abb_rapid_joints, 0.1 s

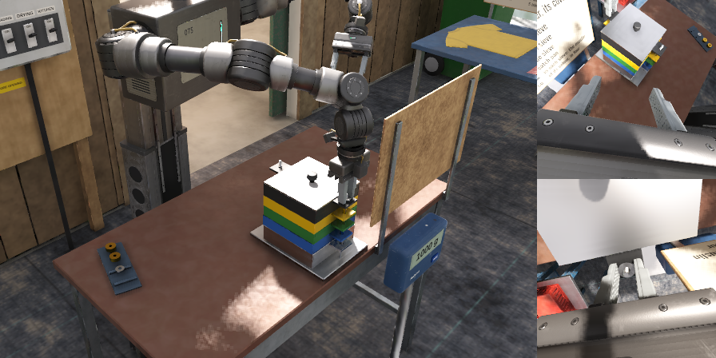R joints 99 -6 -129 45 -66 34 -26, 664 -94 218, 0 0 -100, 16 99 0, 23. L joints 108 62 -96 122 -48 19 89, 487 209 399, 20 -67 -71, -96 -28 0, 71. Torso joints 830. Base. Camera 1163 -1184 1049, -47 69 -55, 82 57 1
T_ROB_R: MoveAbsJ [98.8,-6.0,-129.2,44.7,-65.9,33.8,-25.6], vmax, fine, tool0;
T_ROB_R: g_MoveTo 22.9;
T_ROB_L: MoveAbsJ [108.0,61.6,-95.6,122.2,-48.2,18.7,89.2], vmax, fine, tool0;
T_ROB_L: g_MoveTo 71.0;
Set_torso [830.1];
Set_base [0.0,0.0,0.0];

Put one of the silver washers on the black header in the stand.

T_ROB_R: MoveAbsJ [98.6,-6.2,-129.4,44.3,-65.8,34.0,-25.6], vmax, fine, tool0;
T_ROB_R: g_MoveTo 32.9;
